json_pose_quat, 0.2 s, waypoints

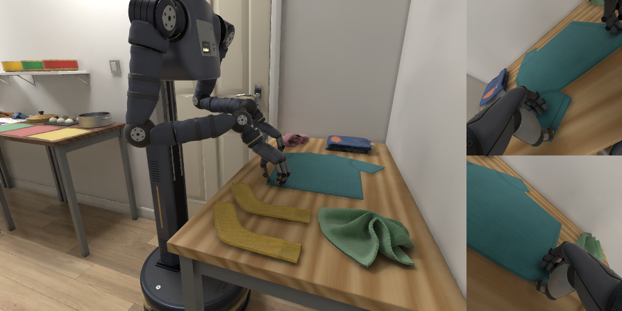R 398 -110 815, 3 1 -100, 100 -1 3, 23, tips 16 30 123, 21 67 125, 4 69 125, -12 65 122, -28 67 109. L 325 153 816, 2 0 -100, -100 0 -2, 34, tips 14 -22 125, 21 -71 125, 4 -71 125, -12 -72 122, -28 -74 109. Base. Camera 569 -894 1172, -35 88 -32, 93 37 -2
{"right": {"position": [0.398, -0.110, 0.815], "rotation": [0.008, 0.709, 0.705, 0.012], "gripper": 0.023, "thumb": [0.016, 0.030, 0.123], "index": [0.021, 0.067, 0.125], "middle": [0.004, 0.069, 0.125], "ring": [-0.012, 0.065, 0.122], "little": [-0.028, 0.067, 0.109]}, "left": {"position": [0.325, 0.153, 0.816], "rotation": [0.006, -0.706, 0.708, -0.009], "gripper": 0.034, "thumb": [0.014, -0.022, 0.125], "index": [0.021, -0.071, 0.125], "middle": [0.004, -0.071, 0.125], "ring": [-0.012, -0.072, 0.122], "little": [-0.028, -0.074, 0.109]}, "base": [0.000, 0.000, 0.000]}

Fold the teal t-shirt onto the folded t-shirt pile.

{"right": {"position": [0.398, -0.111, 0.811], "rotation": [0.007, 0.709, 0.705, 0.009], "gripper": 0.024, "thumb": [0.016, 0.028, 0.123], "middle": [0.004, 0.068, 0.125], "ring": [-0.012, 0.063, 0.122], "little": [-0.028, 0.065, 0.109]}, "left": {"position": [0.326, 0.153, 0.813], "gripper": 0.030, "thumb": [0.016, -0.027, 0.124], "index": [0.021, -0.069, 0.125], "middle": [0.004, -0.070, 0.125], "ring": [-0.012, -0.068, 0.122], "little": [-0.027, -0.071, 0.109]}}
